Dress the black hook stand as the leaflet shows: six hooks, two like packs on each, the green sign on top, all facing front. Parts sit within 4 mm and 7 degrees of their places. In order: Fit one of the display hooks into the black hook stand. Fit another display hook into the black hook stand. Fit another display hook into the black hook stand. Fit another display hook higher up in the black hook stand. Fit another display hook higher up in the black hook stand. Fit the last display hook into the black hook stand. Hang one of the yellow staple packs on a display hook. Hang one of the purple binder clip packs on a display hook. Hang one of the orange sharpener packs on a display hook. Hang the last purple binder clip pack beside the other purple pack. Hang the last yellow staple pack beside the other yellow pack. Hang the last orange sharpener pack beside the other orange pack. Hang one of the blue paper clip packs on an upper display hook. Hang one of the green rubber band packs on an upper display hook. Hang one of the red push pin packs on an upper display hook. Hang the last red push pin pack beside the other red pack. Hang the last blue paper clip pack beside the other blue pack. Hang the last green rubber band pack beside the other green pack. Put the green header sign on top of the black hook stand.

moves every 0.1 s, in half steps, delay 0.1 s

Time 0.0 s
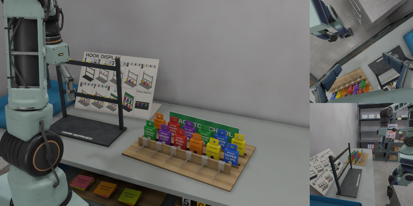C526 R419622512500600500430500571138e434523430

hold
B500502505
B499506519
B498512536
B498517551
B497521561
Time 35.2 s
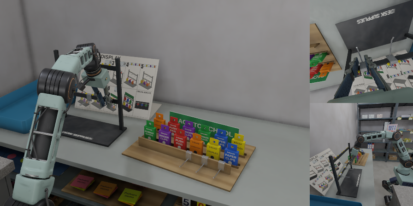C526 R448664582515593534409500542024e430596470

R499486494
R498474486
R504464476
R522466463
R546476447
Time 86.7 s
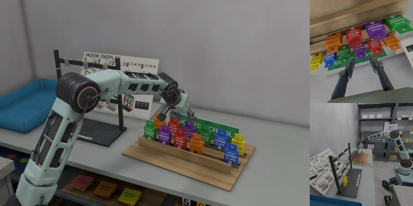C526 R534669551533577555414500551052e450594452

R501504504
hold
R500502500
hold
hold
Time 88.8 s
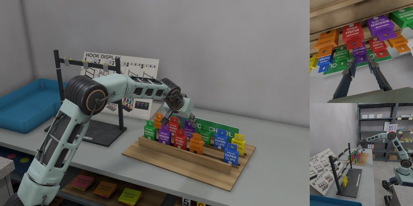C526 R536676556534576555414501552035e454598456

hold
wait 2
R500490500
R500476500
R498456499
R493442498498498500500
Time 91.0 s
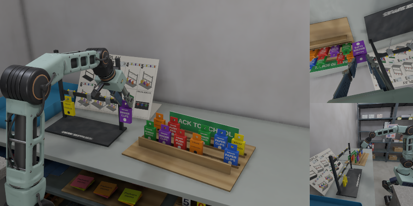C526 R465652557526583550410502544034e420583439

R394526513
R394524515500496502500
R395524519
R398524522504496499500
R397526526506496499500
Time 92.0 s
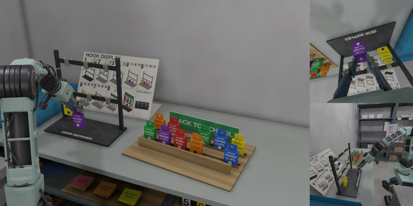C526 R416663570527577558409501541034e413584446

R496500516502500500500
R502500508
R501500504502500500500
hold
hold
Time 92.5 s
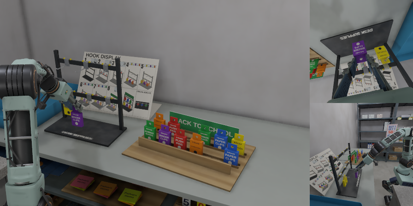C526 R415663572527576559409500541034e413584448

R504494507
R506490517
R510490524
R511492526502500500500
R510496524
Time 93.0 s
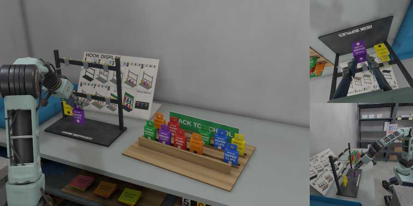C526 R417661577527576559409501541034e414586451

R509502520
R509506520
R509506520502500500500
R511504526
R514502531
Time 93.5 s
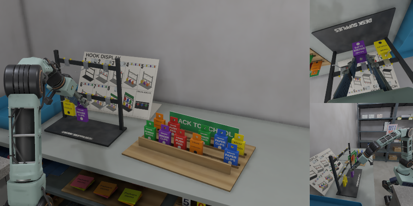C526 R420663583527576560409500541034e414588456

R515502535
R515504533
R510504522
R505504513
R501502506
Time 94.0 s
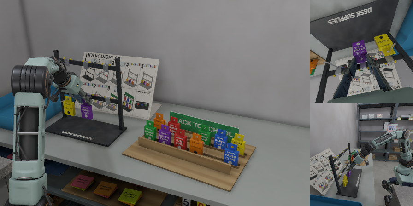C526 R423664590527576560409500541034e416590463

hold
hold
R500500500500500500517
hold
hold
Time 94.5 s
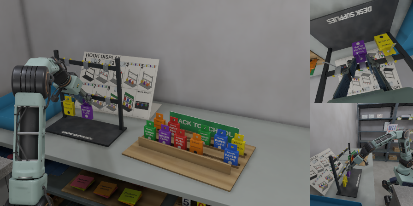C526 R423664590527576560409500541046e416591463

hold
R500498500
R497490495
R494482485
R500474475
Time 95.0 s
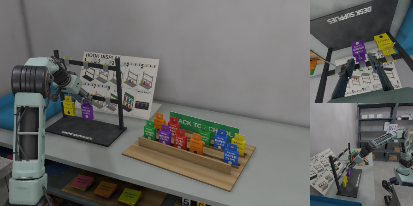C526 R422662589527575560409500541052e415590461

R515468469
R542468462
R568474460
R586482457500502500500
R593488453
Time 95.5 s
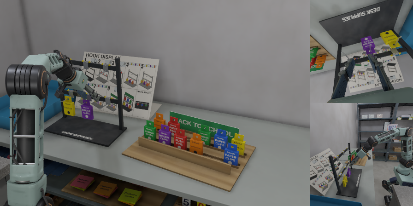C526 R436654579527575560409500541052e418585450

R597494450498502500500
R599500452496504501500
R597506452496504501500
R593508451496504501500
R594508449496504501500
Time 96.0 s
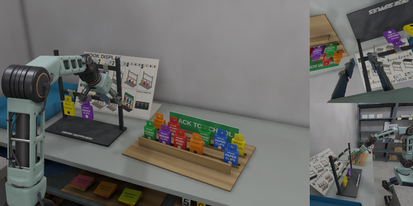C526 R462655565528577557410500544052e421583441

R594510449496506501500
R594512447
R594512447498504500500
R594512447500504500500
R594514447500506500500
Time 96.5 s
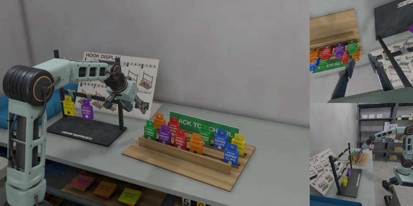C526 R488658551529578555412500547052e424583438

R594514447
R594514447500504498500
R594514447500504498500e532504496
R592514448500504500500e538506494
R594516447502504500500
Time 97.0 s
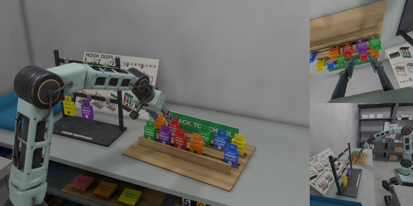C526 R513662537532578554414500550052e432584437

R590518450
R588518455501502498500
R584522458501502498500
R565522473
R545520489
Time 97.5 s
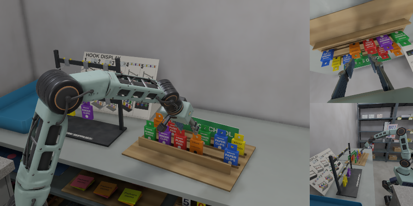C526 R536667525533577555414500551052e444587437

R525516500
R511510503
R505504503
R500502502
R500502500
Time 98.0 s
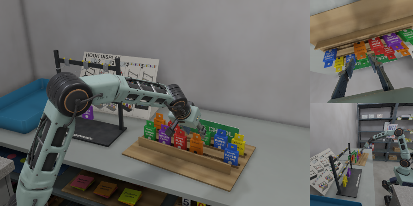C526 R539670526533577555414500551052e447589438

hold
hold
R501506504
R504510507502500500500
R507516513
R508518515
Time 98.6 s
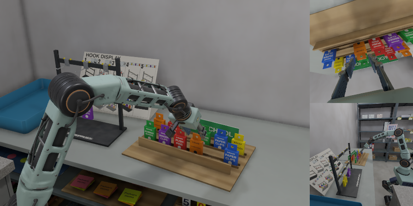C526 R540672527533576555414500551052e449590439

R508518515
R505516511
R504510507
R503506505
hold
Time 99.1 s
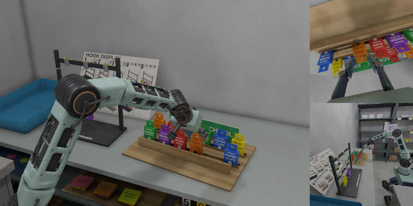C526 R541676530533576555414500551052e452591441

hold
R500498500500500500475
hold
hold
hold
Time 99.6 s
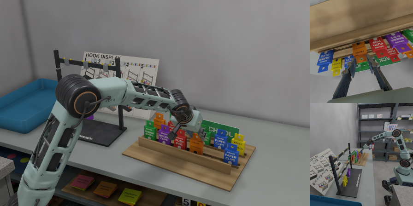C526 R542675530533576555414500551035e452591441

hold
hold
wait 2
R500490500
R498478499
R489460497495500503500
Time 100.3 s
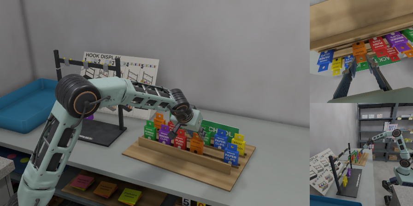C526 R541673530533576555414500551034e451591441

R479452497487500507500
R456450499480500509500
R436456500478498510500
R416462509483498506500
R404472519493498504500
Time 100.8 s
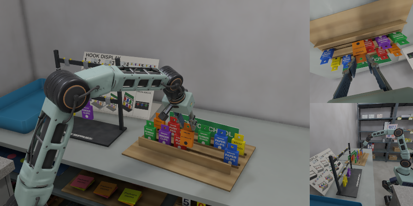C526 R528661530527586543414502551034e442588443

R395484527498496500500
R394492531502494500500
R395500535
R394504538500496502500
R396506537499494502500
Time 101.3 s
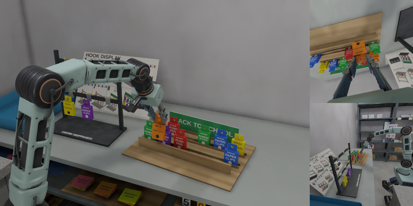C526 R499659539526586545412502548034e428583438

R397508535499494502500
R397508533499494502500
R395508533500494502500
R395510535500494502500
R395510533502496501500
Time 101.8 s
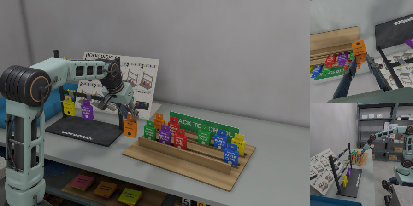C526 R471661548523586546410501543034e421582436

R395510533504496499500
R394508531508496498500
R401508532514496497500
R408506530515498494500
R431504530515498494500
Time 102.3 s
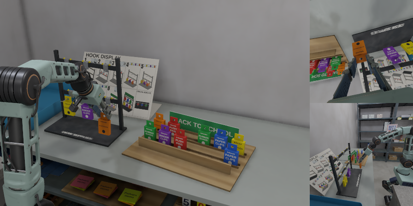C526 R444663557524581554409501541034e416582435

R458502531513500495500
R481500523508500498500
R494498516
R502498508
R503500503
